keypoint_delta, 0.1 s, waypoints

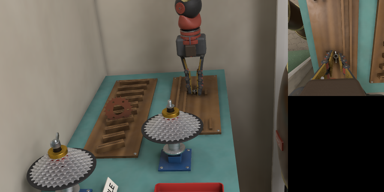R 105 555 1188, 1 100 0, -99 1 17, 17. Base. Camera 577, -5 43 90, 99 12 0

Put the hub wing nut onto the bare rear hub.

R500499500495500501504499500 B500500500
